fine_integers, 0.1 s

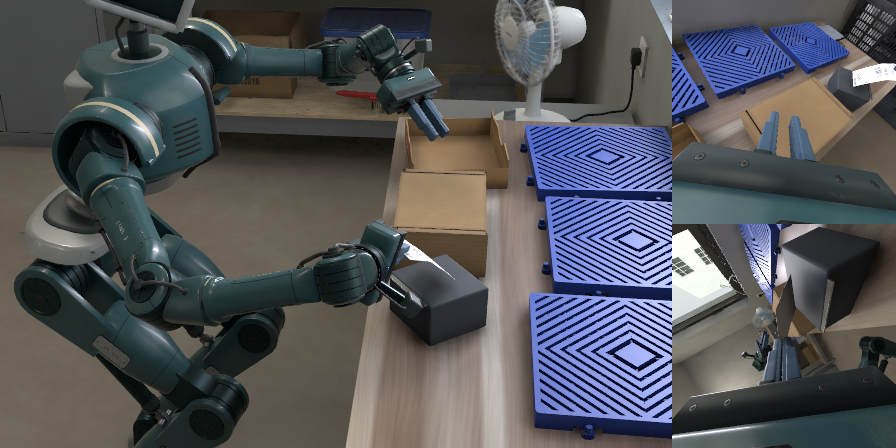R 561 -311 154, 22 92 -31, -28 -25 -93, 0. L 559 78 176, 64 -51 -57, -62 -79 0, 16. Base. Camera 780 -1599 948, -21 84 -50, 97 23 -2
56093,-31138,15447,-18401,4227,-108,19,55884,7798,17609,24027,-8308,12539,1603,0,0,0

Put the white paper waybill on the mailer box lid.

55962,-27951,17141,-18262,4832,-557,0,55878,7780,17573,24030,-8311,12531,1603,-1,-15,0
